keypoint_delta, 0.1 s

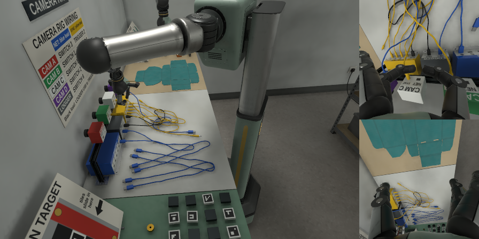R -113 454 1408, 0 100 -1, 100 0 -3, 126, tips 0 -76 145, 23 102 129, 0 74 147, -23 102 129. L -305 589 924, 1 96 26, -22 26 -94, 12, tips 0 16 129, 23 -101 131, 0 -14 130, -23 -103 129. Base. Camera 791, -3 62 78, 100 5 0

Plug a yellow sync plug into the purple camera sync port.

R500501501t500500500i500500500m500500500r500500500 L504501554491501494504500500t500501500i500498498m500500500r500500500
